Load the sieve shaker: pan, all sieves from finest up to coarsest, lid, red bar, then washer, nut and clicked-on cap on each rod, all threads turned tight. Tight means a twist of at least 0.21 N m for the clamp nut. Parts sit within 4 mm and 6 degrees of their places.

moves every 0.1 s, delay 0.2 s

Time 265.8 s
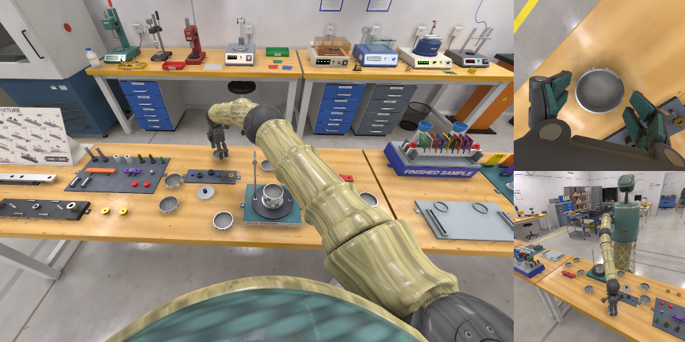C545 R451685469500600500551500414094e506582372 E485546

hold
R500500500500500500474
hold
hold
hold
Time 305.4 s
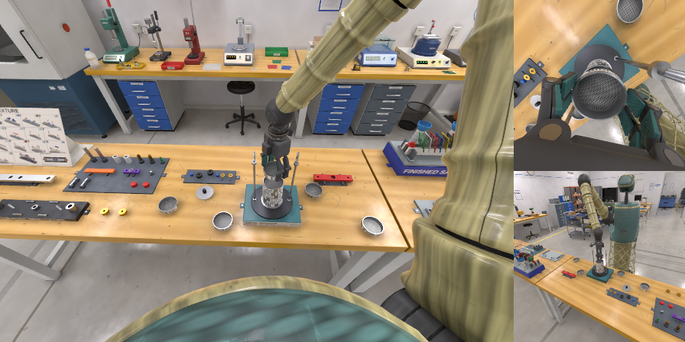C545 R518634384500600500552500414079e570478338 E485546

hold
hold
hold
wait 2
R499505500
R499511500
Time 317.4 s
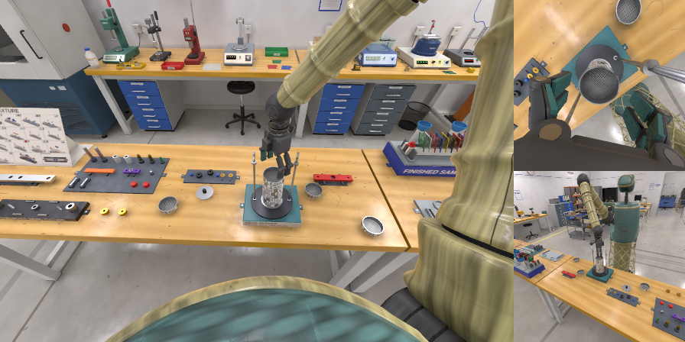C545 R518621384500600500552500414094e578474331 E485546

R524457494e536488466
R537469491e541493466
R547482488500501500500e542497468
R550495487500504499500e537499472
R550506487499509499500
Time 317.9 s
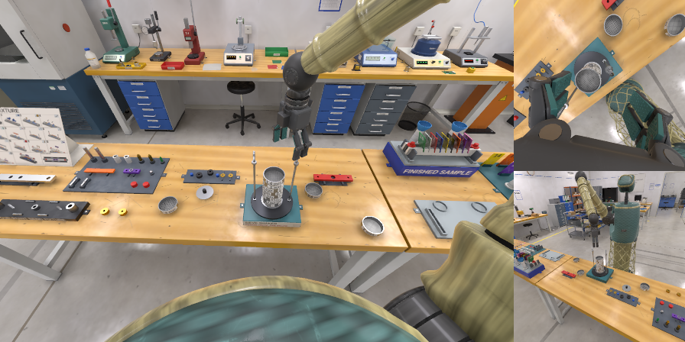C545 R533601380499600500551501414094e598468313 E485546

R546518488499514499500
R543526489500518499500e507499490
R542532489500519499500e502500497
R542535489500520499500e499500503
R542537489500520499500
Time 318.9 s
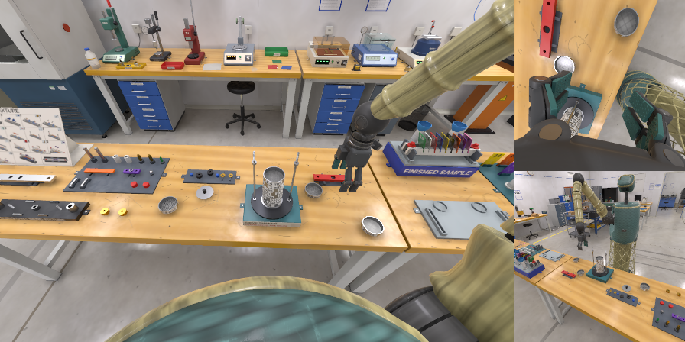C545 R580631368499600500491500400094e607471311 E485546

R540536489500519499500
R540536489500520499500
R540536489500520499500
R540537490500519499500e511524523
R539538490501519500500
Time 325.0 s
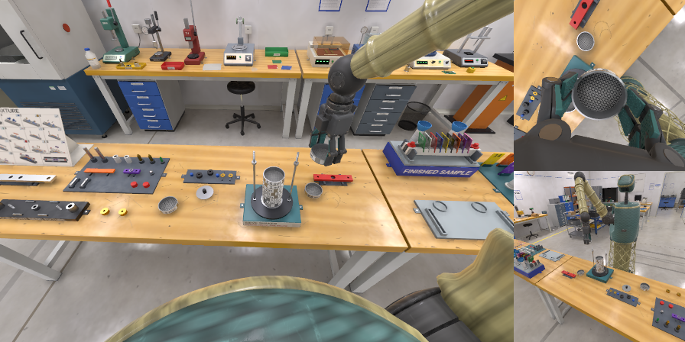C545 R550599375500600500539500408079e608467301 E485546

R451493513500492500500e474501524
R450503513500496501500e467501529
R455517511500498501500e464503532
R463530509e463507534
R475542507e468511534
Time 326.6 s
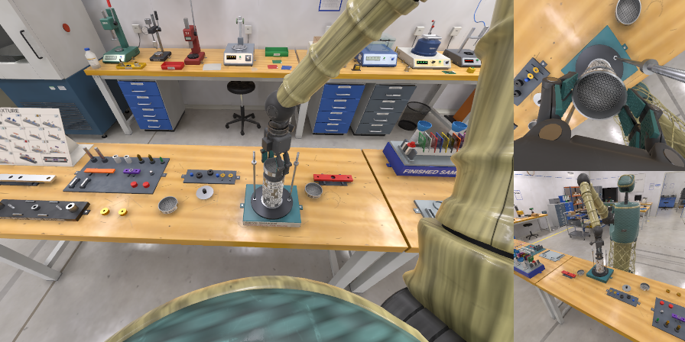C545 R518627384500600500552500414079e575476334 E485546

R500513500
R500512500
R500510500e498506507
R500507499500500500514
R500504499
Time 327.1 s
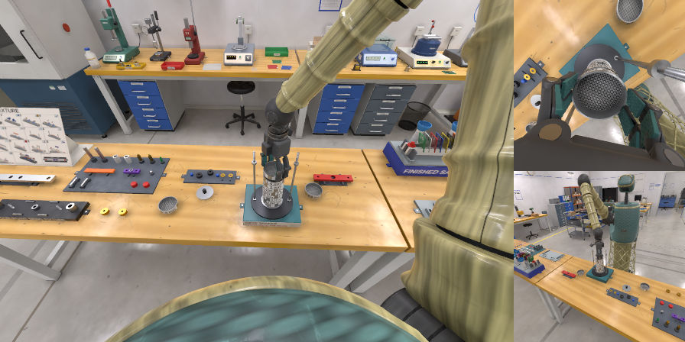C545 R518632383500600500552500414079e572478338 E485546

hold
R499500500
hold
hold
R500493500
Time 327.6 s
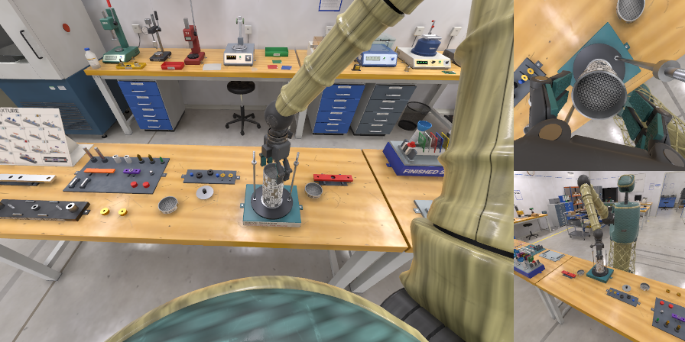C545 R518634384500600500552500414093e571479339 E485546

R500483500
R500469499
R500458499e521485476
R502450501e527485472
R508449503e530486471
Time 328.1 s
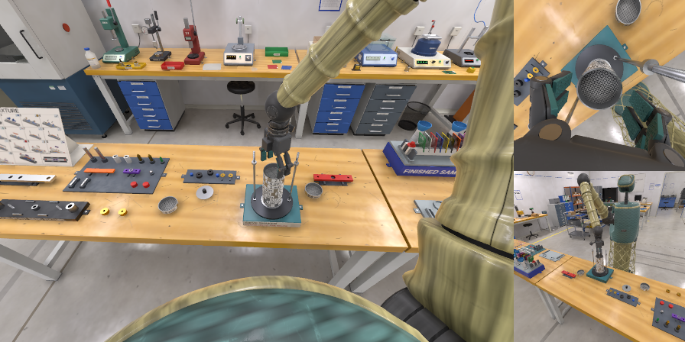C545 R518622383500600500552500414094e577474331 E485546

R518455508e533491474
R529466512e534497480
R540482517e535504487
R547497520e534510494
R549512520e530514501
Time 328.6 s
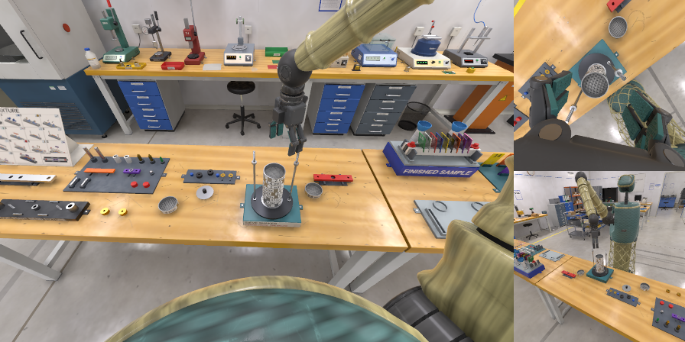C545 R530601388500600500552500414093e595470319 E485546

R546523518e525516507
R539534516e517518514
R533542513e510520519
R525549510e503521524
R519552508e499522527
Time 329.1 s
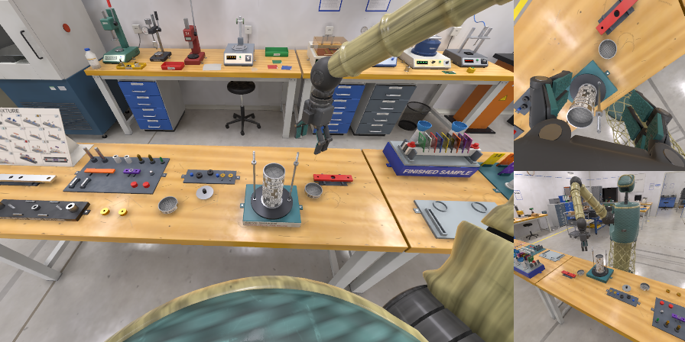C545 R552615397499600499552500414093e607480324 E485546

R516555506e496523529
R514555505e494524529
R514555505e493526529
R514555505e494528529
R514554505e494530529
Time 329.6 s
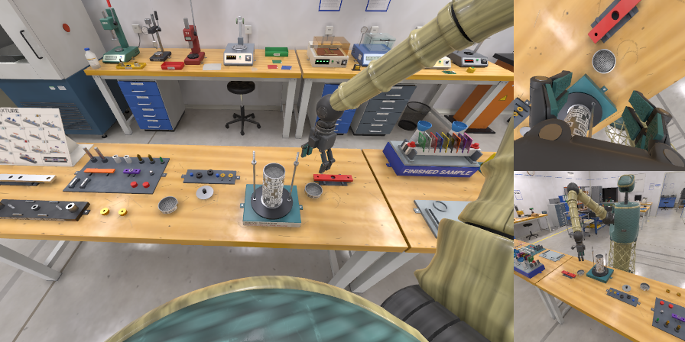C545 R562646401500600499552499414093e606494339 E485546

R514554505e494531528
R512551504e493531526
R509544503e493528522
R505532502e493521516
R501520500e494513510
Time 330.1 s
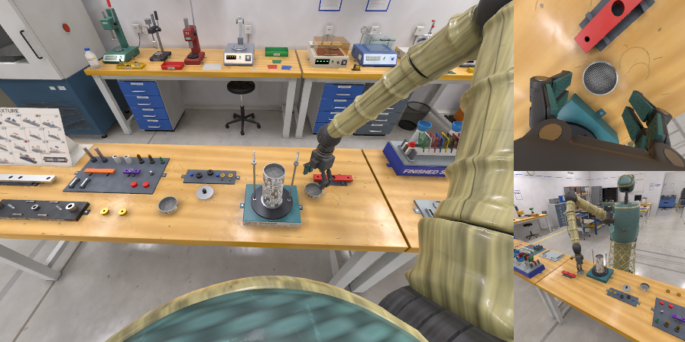C545 R568671404500600499552499414093e603511353 E485546

R500509499
hold
hold
hold
R499505500
R499511500
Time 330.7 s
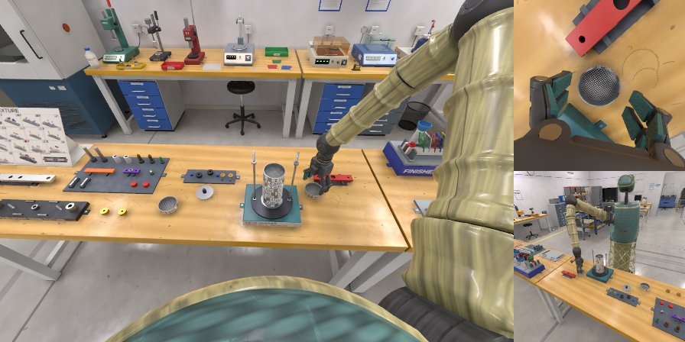C545 R569677404500600500552500414093e602514356 E485546

R499516500
R499517500
R500515499
R500512499e498509506
R499506500e500505503
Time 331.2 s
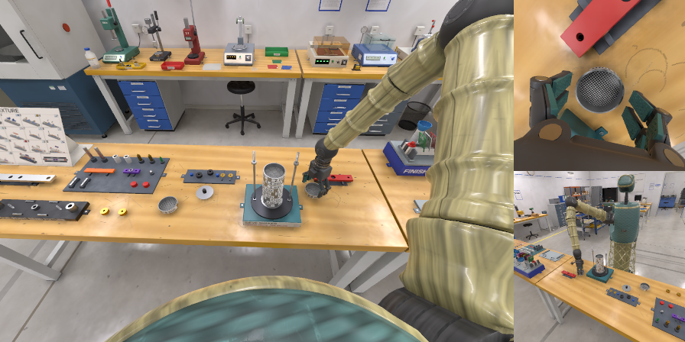C545 R569684404500600500552500414093e599519360 E485546

hold
hold
R500499500500500500474
hold
hold
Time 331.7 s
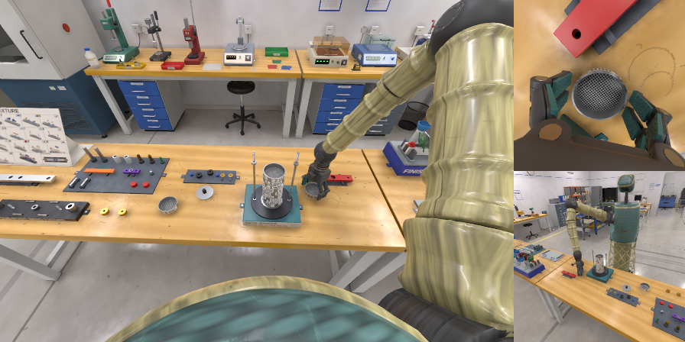C545 R569686404500600500552500414093e599521361 E485546

hold
hold
hold
R499493499
R499484499
R497471499
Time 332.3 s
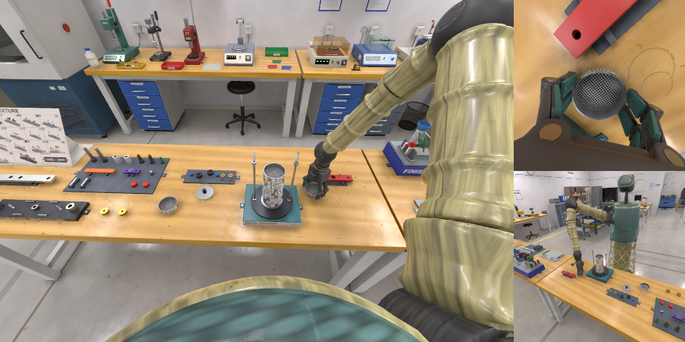C545 R569686404500600500552500414081e599520361 E485546

R495459498e509473481
R492451496e511468476
R489447496e510466473
R488446495e509467472
R487445495e509468471
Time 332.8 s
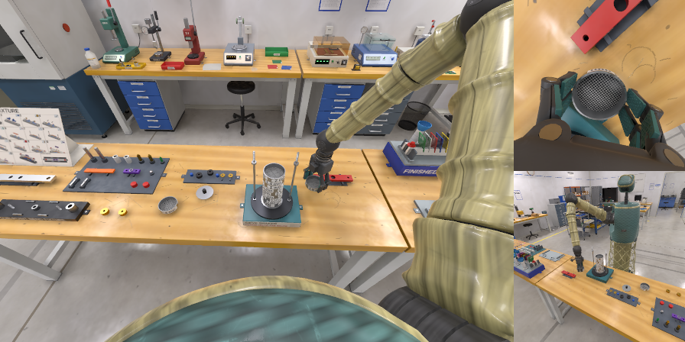C545 R566667403500600500552500414081e603505350 E485546

R487445496e508470471
R488446495e507472471
R488446495e507474471
R487446495e507476471
R486446495e505477471
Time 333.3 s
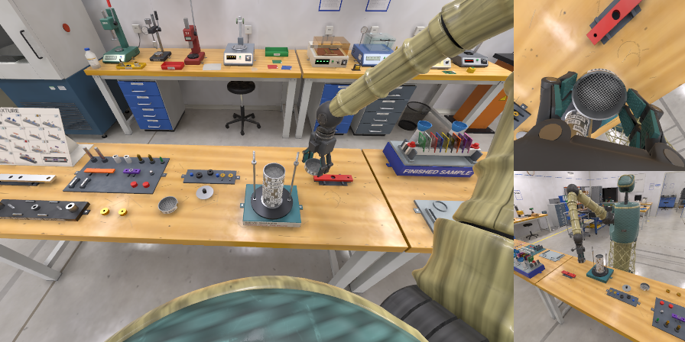C545 R560638400500600500552500414081e607489334 E485546

R485447495e503479473
R482447494e500479474
R478450492e496480477
R471458488e490482482
R463465486e484482486
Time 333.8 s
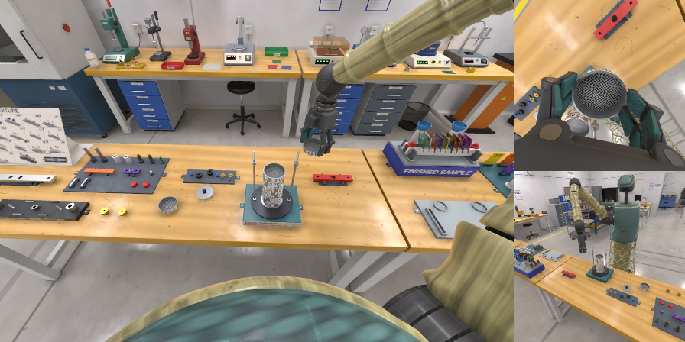C545 R552609397500600500552500414081e607477319 E485546

R456475484e478484492
R453485482e474486498
R453500481e470490505
R457514483e468495511
R467530487e470502518
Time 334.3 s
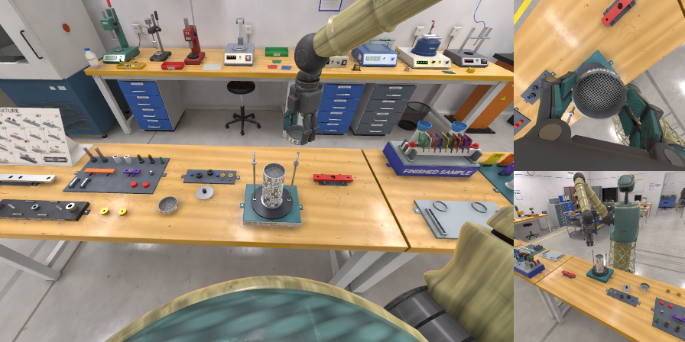C545 R531595389501600500552500414081e594469316 E485546

R478541491e473507524
R489546496e477511527
R497544498e481513525
R500534499e488511519
R500521499e492507512
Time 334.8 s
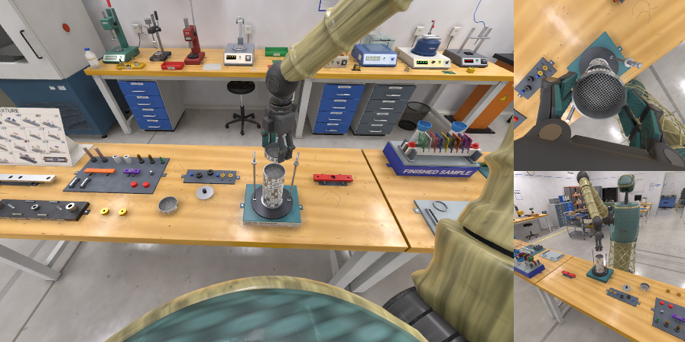C545 R518614384500600499552499414081e580472328 E485546

R500509499
hold
hold
R500505500
R500511500
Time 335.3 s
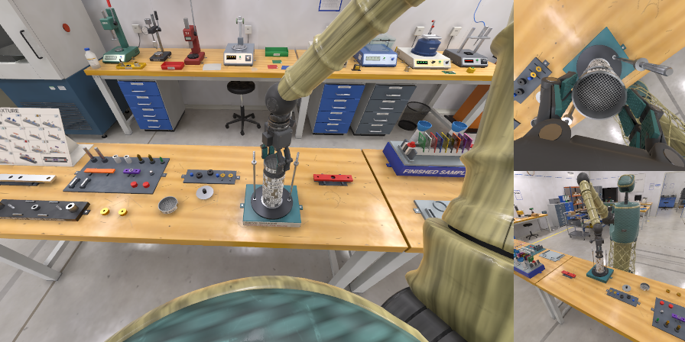C545 R518621383500600500552500414081e577474331 E485546

R500513500
R500512500
R499510500
R499507500501500500513
R500504499
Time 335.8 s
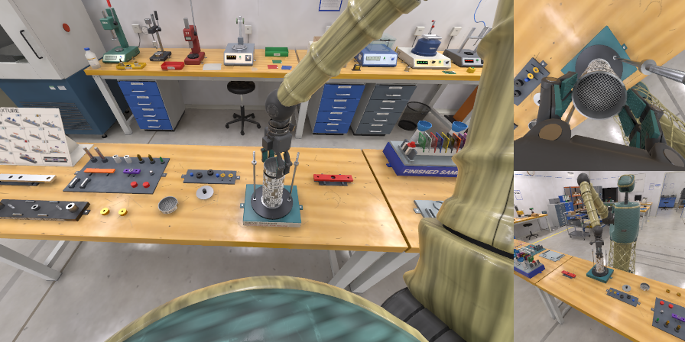C545 R518627384500600500552500414081e574476335 E485546

R500502499500500500500
Re504503502
R500500500
hold
hold
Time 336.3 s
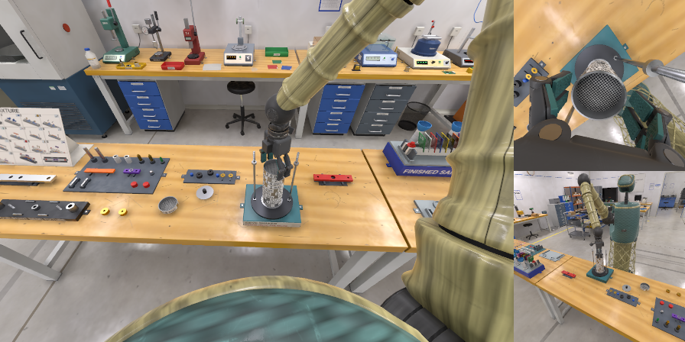C545 R518629384500600500552500414094e574477336 E485546

R499492499
R499484500
R499471500
R495462500e516488480
R485463499e508489484
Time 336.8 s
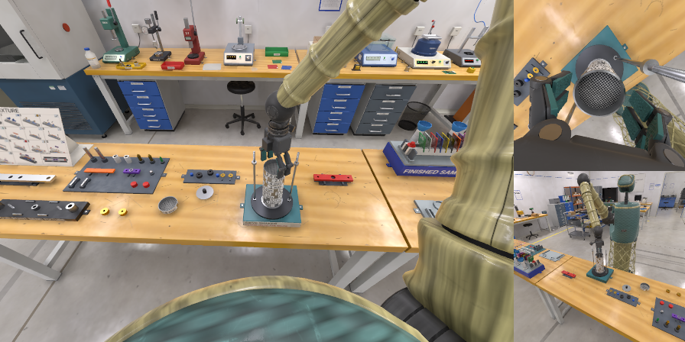C545 R518624384500600500552500414094e576474331 E485546

R474472500e493492492
R460488501e474497503
R450503500e462503513
R448515500e454508519
R450522500e453511520
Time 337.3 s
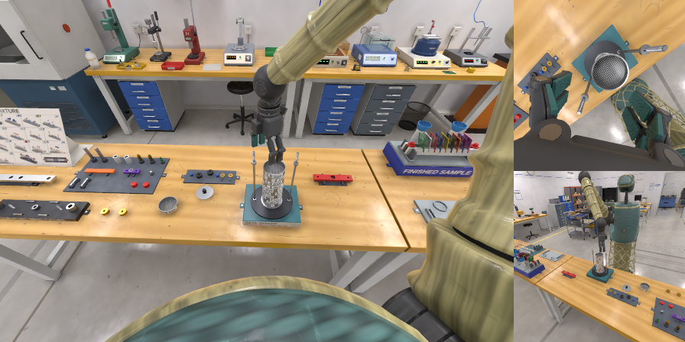C545 R504611384500600500552500414094e569471330 E485546

R451526500e452515520
R451528500e452517519
R451529499e454519518
R452529499e454521516
R452528500e454522514
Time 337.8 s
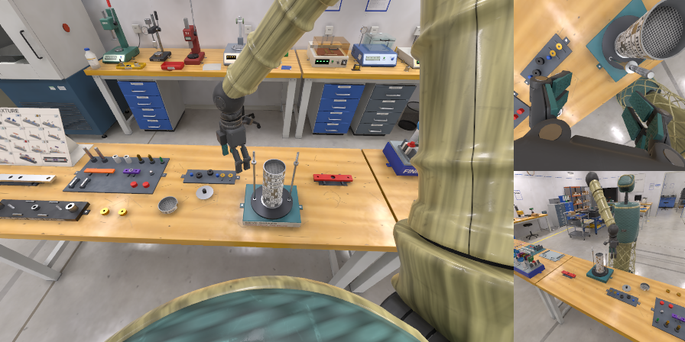C545 R478623384501600500552499414094e543479340 E485546

R452528500e455523513
R452528500e456525512
R452529500e457527510
R452529500e458528508
R452528500e459529506
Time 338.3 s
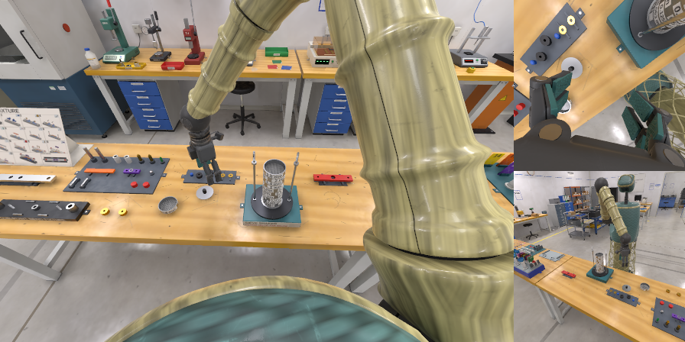C545 R452638384501600500552499414094e518492347 E485546

R452528500e460530505
R452528500e461533504
R452528500e462533502
R453529500e463535501
R454530500e464537501
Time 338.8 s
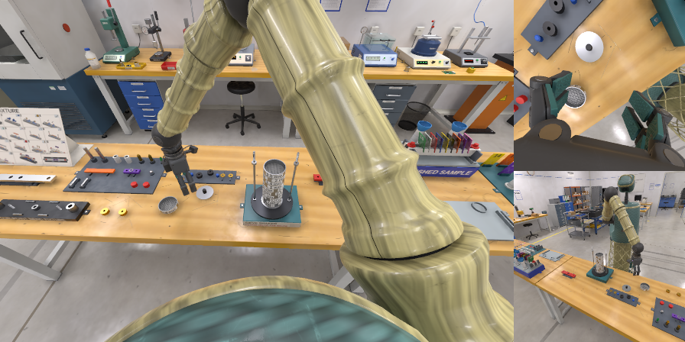C545 R426653384501600500552499414094e497509349 E485546

R457532500e472541505
R466534500e482543510
R477534501e490541512
R488527501e497532512
R495519500e500520508
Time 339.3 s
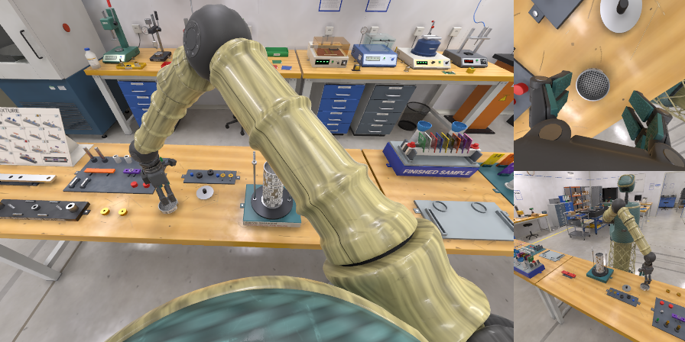C545 R405670384501600499552499414094e484531353 E485546

R499509501
hold
hold
R501500500
hold
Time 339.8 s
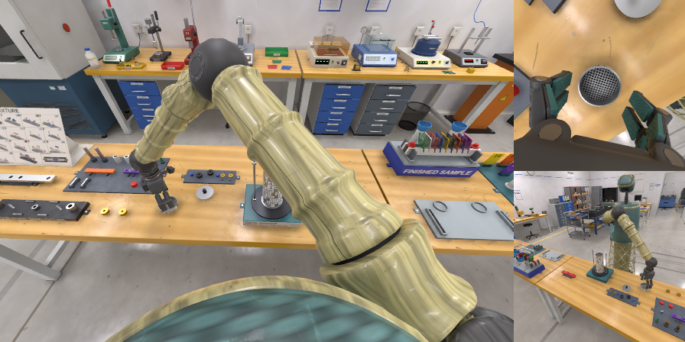C545 R402677384500600500552500414094e484536355 E485546

hold
hold
R501500500
hold
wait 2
R500505500
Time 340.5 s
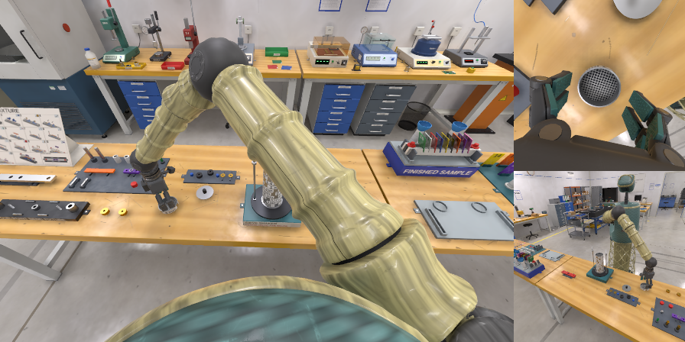C545 R402677384500600500552500414094e484536355 E485546

R500511500
R500516499
R500518499
R500516499
R500512500
R500506500
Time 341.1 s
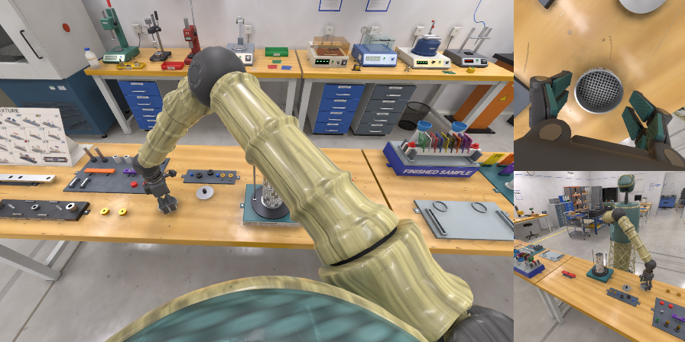C545 R403684384500600500552500414094e482542355 E485546

hold
R500500500
R500500500500500500474
hold
hold
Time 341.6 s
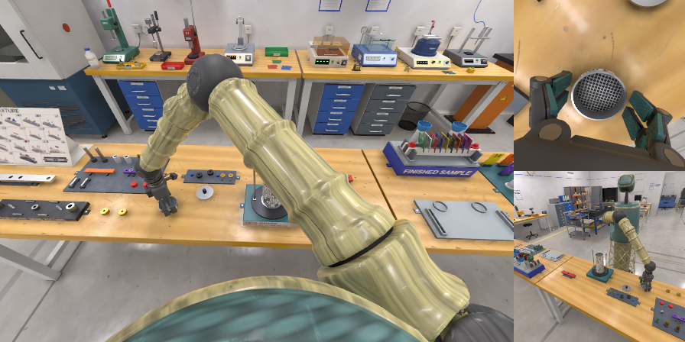C545 R402687384500600500552500414094e481543355 E485546

hold
hold
hold
R501494500
R501485500e506490501
R503472500e511480501
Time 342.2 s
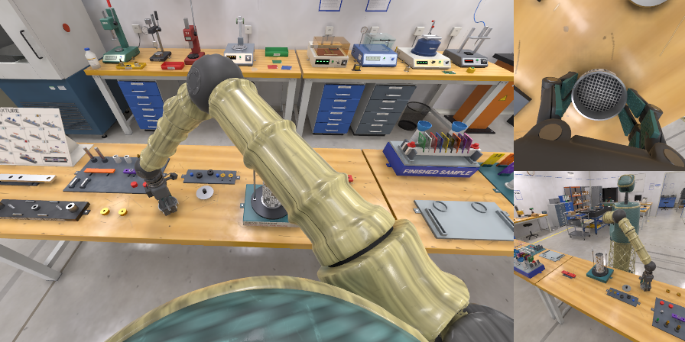C545 R402686384500600500552500414079e481542355 E485546

R507461500
R513454500
R521454500e525460499
R529456500e531460500
R535460501e534461499
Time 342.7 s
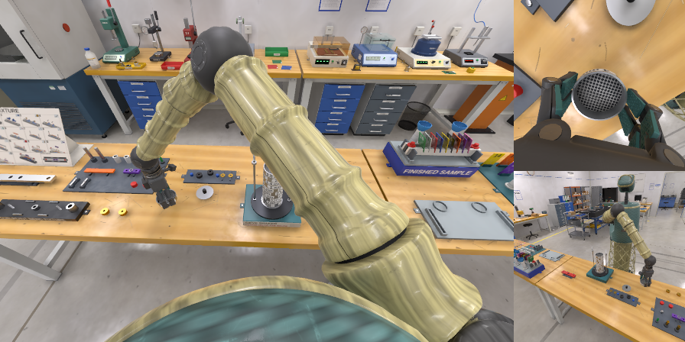C545 R407668384500600501552501414079e490525354 E485546

R539462500e536463499
R541464500e538464498
R542466500e539466496
R543466500e540468495
R543466500e541469494
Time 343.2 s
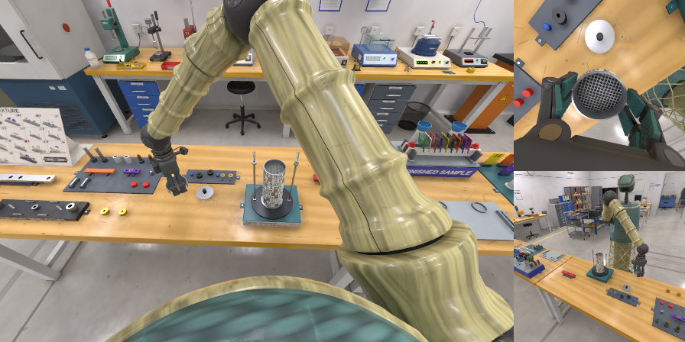C545 R426648384499600501552501415079e509505353 E485546

R543466500e542471493
R543466500e543473491
R542466501e544474489
R542466501e545476488
R543465500e546477487
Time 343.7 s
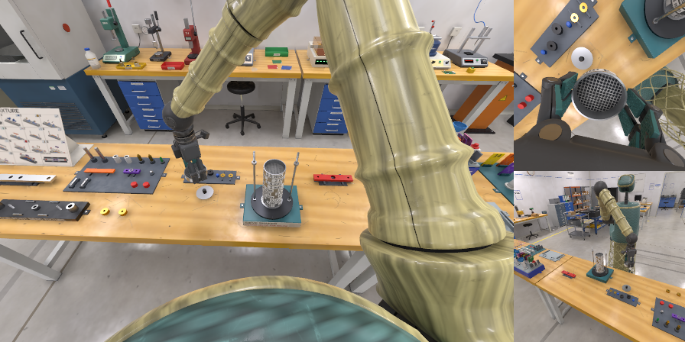C545 R449630384499600500552501414079e532489348 E485546

R543465500e546479485
R543465500e546481483
R543467500e547483482
R543467500e546485481
R544469501e547488481
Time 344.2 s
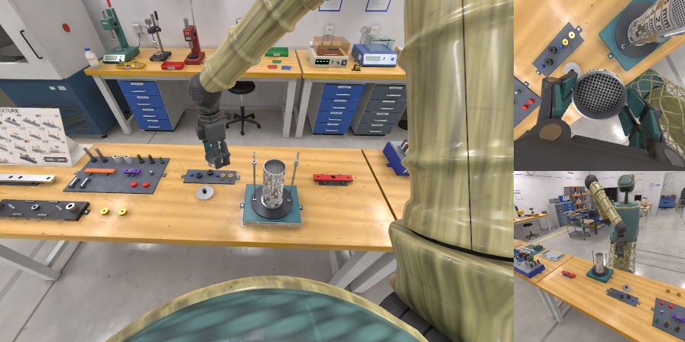C545 R472611384499600500552501414079e557477339 E485546

R545472501e547490480
R548477500e547493480
R550483500e546496480
R551492500e544500483
R549502501e539504487
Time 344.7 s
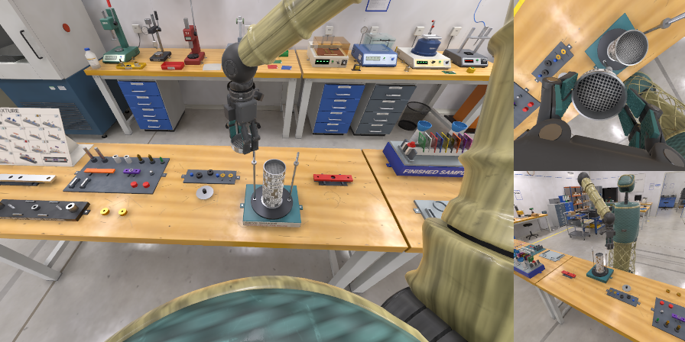C545 R496597383499600500552501414079e583473328 E485546

R540518501e526507496
R529531501e513509505
R516539500e500510513
R506539500e491510517
R501531499e489508515
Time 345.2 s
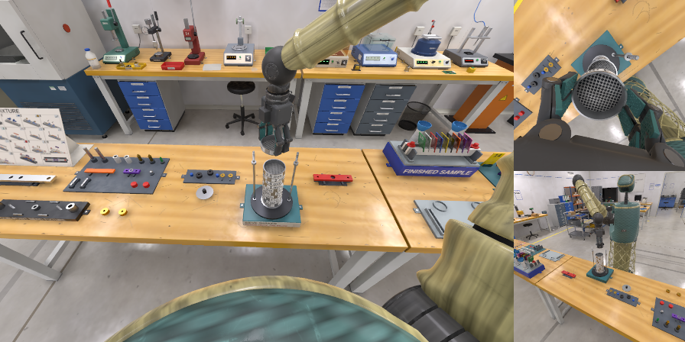C545 R517605384500600500552500414079e595477328 E485546

R500519500
R500508500
hold
hold
hold
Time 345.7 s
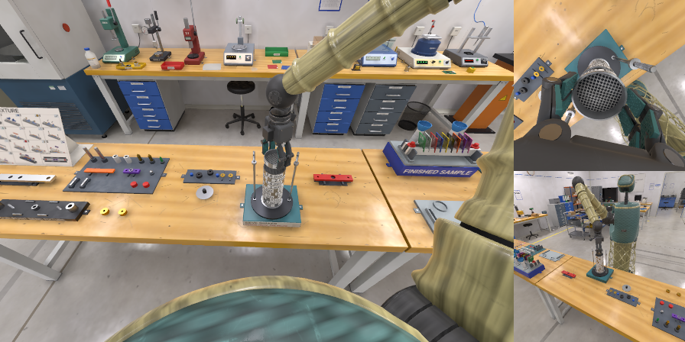C545 R518617384500600500552500414079e592479332 E485546

hold
hold
R499499499
hold
R499499500
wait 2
R500506500
R499511499
R499513500
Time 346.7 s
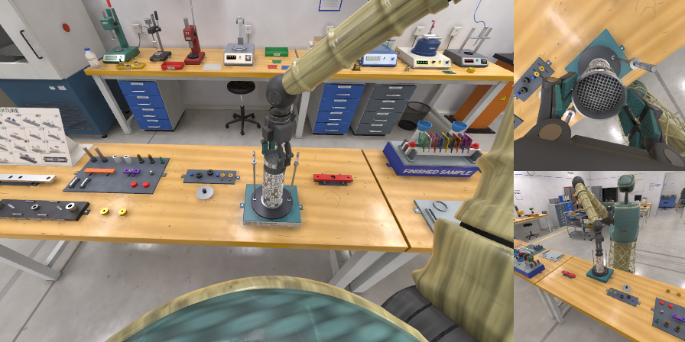C545 R518616384500600500552500414079e591479333 E485546

R500512500
R500510500e498505506
R500508499500500500514
R500505499
hold
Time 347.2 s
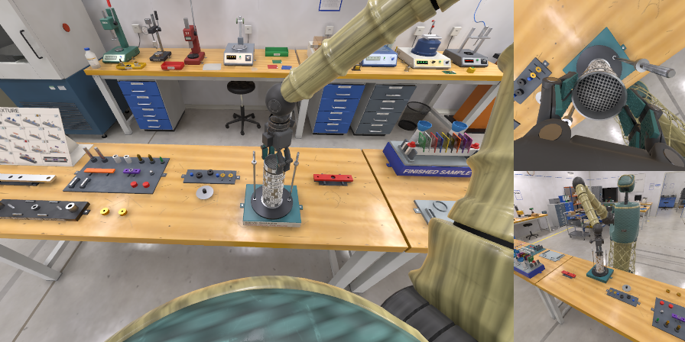C545 R518623384500600500552500414079e589482336 E485546

hold
hold
hold
hold
hold
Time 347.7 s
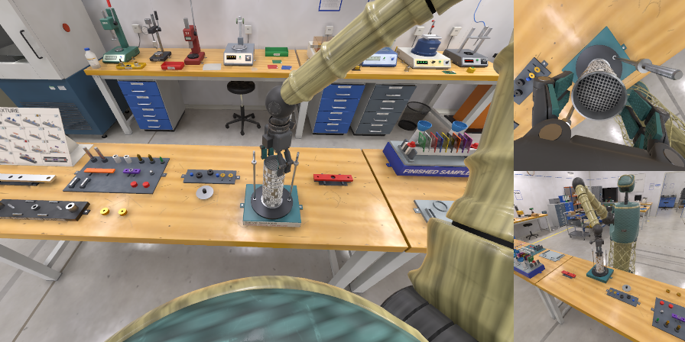C545 R518624384500600500552500414093e589482336 E485546

R499493500
R498485501
R495474501e507492489
R489465502500500500460e506491487
R479462505500500500460e498490490
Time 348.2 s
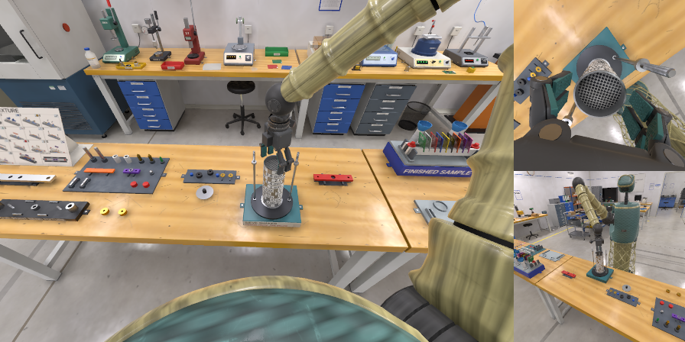C545 R517620384500600500552500414093e590480333 E485546

R469466507500500500460e487492496
R459474510500500500476e475495504
R453484512e466498511
R449493513e460502516
R449501512e458506519
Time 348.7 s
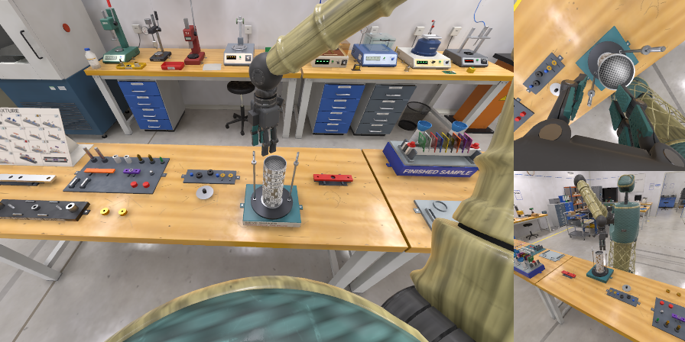C545 R502603388500600500552500414050e581476333 E485546

R451510512e457510520
R453517512e457513521
R456526510e457518522
R460533510e459521521
R466540508e461524521
